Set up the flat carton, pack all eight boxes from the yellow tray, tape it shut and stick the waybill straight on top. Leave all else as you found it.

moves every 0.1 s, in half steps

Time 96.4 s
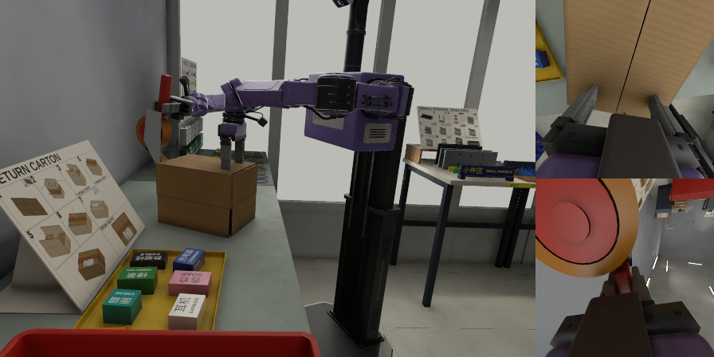C515 R414521532464500407592516464026e476517655 L476562516499600500528500596094e540503462

hold
R495500498
R495502498
hold
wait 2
R516510494
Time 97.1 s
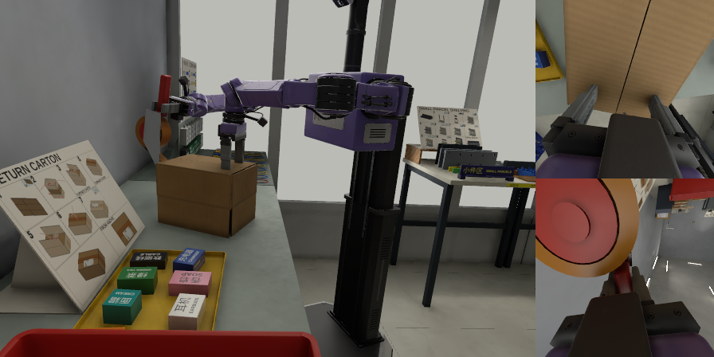C515 R414521532464500407592516464026e476517655 L476562516499600500528500596094e540503462

R534520489
R539520487
R532510488
R525500489
R520498489
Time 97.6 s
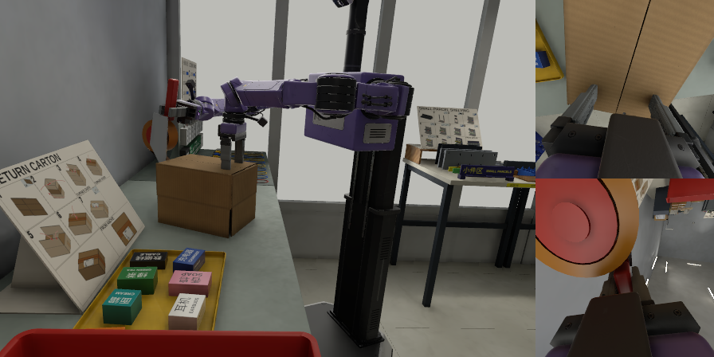C515 R420524530463500407592518464026e477522656 L476562516499600500528500596094e540503462

R515486491
R510470493
R504456495
R504454495
R502454495
